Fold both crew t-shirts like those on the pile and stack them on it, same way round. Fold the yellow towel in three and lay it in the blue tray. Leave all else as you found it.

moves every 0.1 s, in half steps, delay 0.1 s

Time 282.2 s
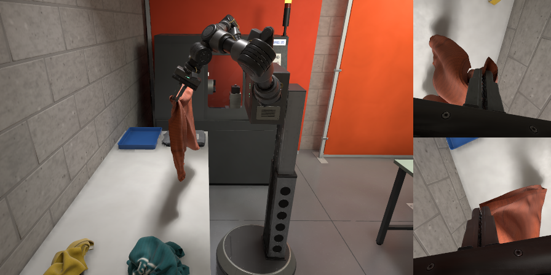C523 R474578687450586502586550496002e535506740 L468578533450587502413450503004e543529488

hold
hold
hold
hold
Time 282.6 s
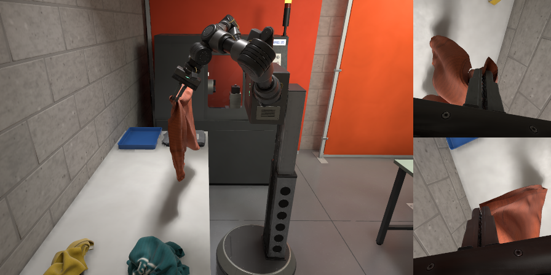C523 R474578687450586502586550496002e535506740 L468578533450587502413450503004e543529488

hold
hold
hold
hold
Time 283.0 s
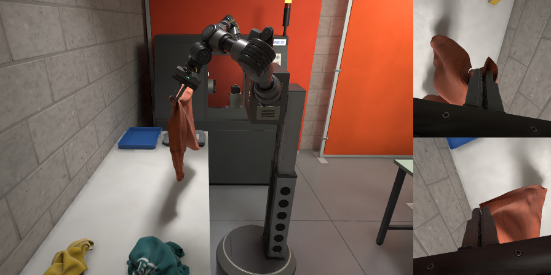C523 R474578687450586502586550496002e534506740 L468578533450587502413450503004e543529488

hold
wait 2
R508500500501500494500 L510500500499498496500
R516500501500500490500 L520500500500498490500
R527500501501498482500 L533500502499498482500e506480511
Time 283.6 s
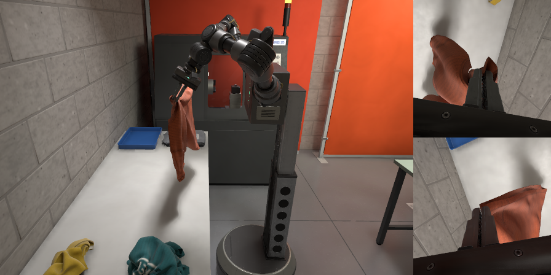C523 R474578687451587502587549496002e534506740 L468578533451587501413451503004e543529488

R535502504500498478500 L543502502500498476500e507474515
R542502504499498472500 L551502503499498472500e512466518
R545502504498498470500 L555502502500498469500e514464520
R547504501500498467500 L557500501500498469500e515460524
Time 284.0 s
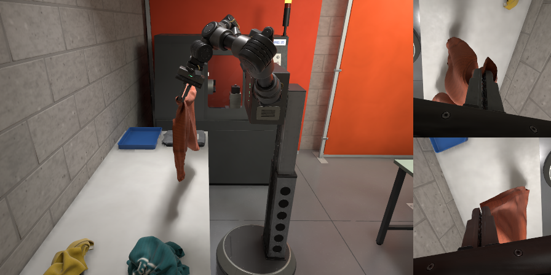C523 R480578687463593502593537497002e536506740 L475579533463593501407463501004e544525491

R547504501500498467500 L557502500500498467500e515460526
R547504501500498467500 L557502500498498468500e511460528
R547502503500496469500 L557502500500498467500e510464531
R547502503500496469500 L557500501500498467500e509464529
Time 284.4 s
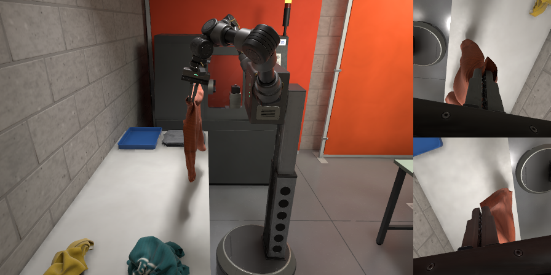C523 R489579688483598501598517498002e535506740 L486579533482598500402482500004e547518495

R549502503500496469500 L560500503500498467500e509466529
R549504503500498469500 L562502503498498470500e511470526
R552508505499500472500 L564508502499498472500e512478520
R556514504499500474500 L567514502500498476500e514488508
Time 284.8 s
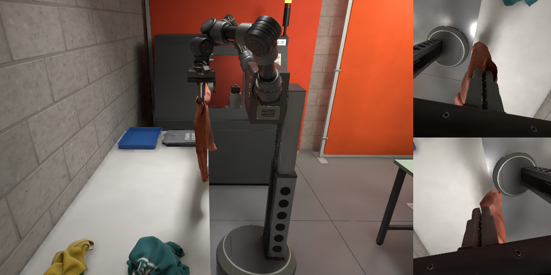C523 R498579688502600500600498501002e535506740 L497579533502600500400502499004e549512500

R560520503500500476500 L569520501500500476500e511498496
R562530505502500477500 L574530502500500478500e508510486
R558536503502500477500 L571536501501500475500e503516483
R549540503500500478500 L561540501502500477500
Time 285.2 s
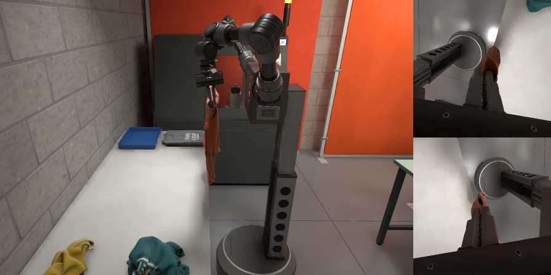C523 R509583689518598500598482501002e534508742 L510583534517598500402517498004e551511500

R541542502500500478500 L549542501500500478500
R527542501501500482500 L531542502501500482500
R513542502500500488500 L516542501499500486500
R504542501499500492500 L506542499
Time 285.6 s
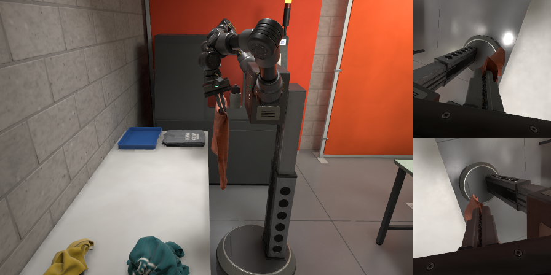C523 R517591689531595501595469501002e529513745 L520591534531595500405531498004e550515497

R502544502 L502544500
R502546502 L502544500
R502546500e480520500 L502546500
R500548500 L500548500
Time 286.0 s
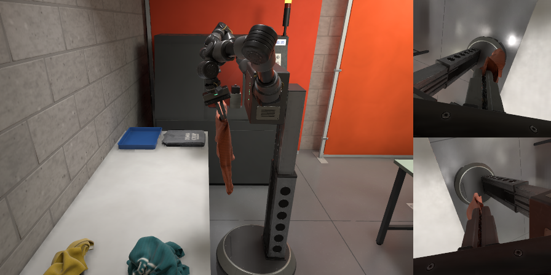C523 R518599689535594500594465501002e524518746 L521599534534594500406534498004e545519494

R500550500 L500552500
R498552502 L500552500e472544479
R498554502 L500554500e469552475
R500556502 L500554500
